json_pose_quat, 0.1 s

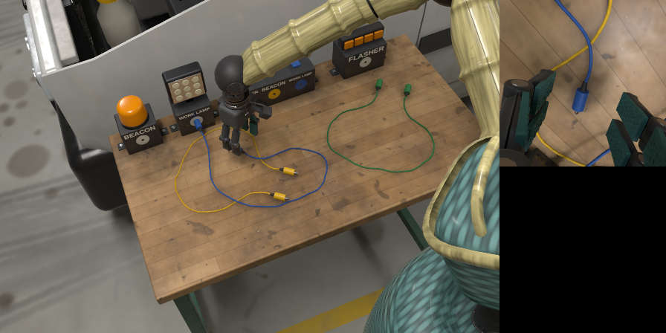R 755 -49 72, 4 2 -100, -32 95 0, 64. Base. Camera 13 358 1148, 50 -28 -82, -60 -80 -9
{"arm": {"position": [0.755, -0.049, 0.072], "rotation": [0.023, -0.160, 0.987, 0.005], "gripper": 0.064}, "base": [0.000, 0.000, 0.000]}

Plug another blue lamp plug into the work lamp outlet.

{"arm": {"position": [0.755, -0.050, 0.061], "rotation": [0.017, -0.165, 0.986, 0.004], "gripper": 0.032}}
